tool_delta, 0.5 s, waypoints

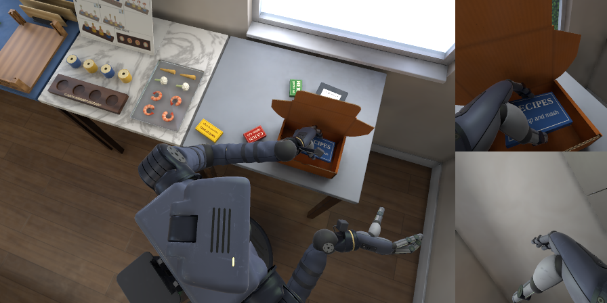R 443 920 98, 77 17 61, 63 -31 -71, 96, tips 15 -12 123, 21 106 124, 4 106 125, -13 107 122, -28 104 102. L 263 1067 406, 46 88 -10, -34 7 -94, 76, tips 17 0 125, 23 -87 126, 6 -94 126, -10 -43 56, -22 -42 51. Base. Camera 2010, -6 94 34, 100 7 0

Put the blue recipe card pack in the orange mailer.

R500500500t500500500i500500500r500500500 L473499561500500500485t500480501i499505500m501515499r500500500l500500500 B500500500
